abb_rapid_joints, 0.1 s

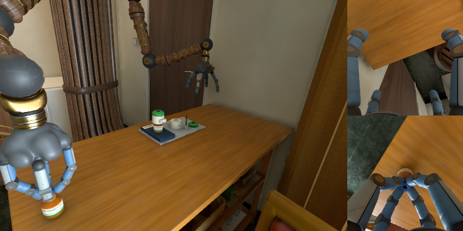R joints 86 53 -88 67 55 -77 -76, 526 -734 75, 0 0 -100, 49 87 0, 17, tips 0 -17 178, 18 -1 178, 0 19 178, -19 0 178. L joints -2 11 11 103 -2 -113 81, 599 305 156, 0 0 -100, 0 -100 0, 195, tips 0 110 179, 110 0 179, 0 -110 179, -110 0 179. Torso joints 567. Base. Camera 953 -932 427, -39 85 -36, 90 43 4
T_ROB_R: MoveAbsJ [85.6,52.7,-88.3,66.5,54.6,-77.0,-76.1], vmax, fine, tool0;
T_ROB_R: g_MoveTo 16.9;
T_ROB_R: Set_thumb [0.0,-17.2,178.3];
T_ROB_R: Set_index [18.0,-0.5,177.8];
T_ROB_R: Set_middle [0.3,19.3,178.0];
T_ROB_R: Set_ring [-18.6,0.2,177.9];
T_ROB_L: MoveAbsJ [-2.1,11.0,10.8,102.7,-2.2,-113.4,80.5], vmax, fine, tool0;
T_ROB_L: g_MoveTo 195.4;
T_ROB_L: Set_thumb [0.0,109.8,178.8];
T_ROB_L: Set_index [109.7,0.0,178.8];
T_ROB_L: Set_middle [0.0,-109.8,178.8];
T_ROB_L: Set_ring [-109.8,0.0,178.8];
Set_torso [567.3];
Set_base [0.0,0.0,0.0];

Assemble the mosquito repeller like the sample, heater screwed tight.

T_ROB_R: MoveAbsJ [85.5,52.3,-88.4,65.9,54.4,-76.5,-76.4], vmax, fine, tool0;
T_ROB_R: g_MoveTo 1.6;
T_ROB_R: Set_thumb [0.0,-1.2,168.3];
T_ROB_R: Set_index [-4.0,0.5,163.8];
T_ROB_R: Set_middle [-0.7,-4.7,164.0];
T_ROB_R: Set_ring [4.4,-0.8,163.9];
Set_base [0.0,0.1,0.0];
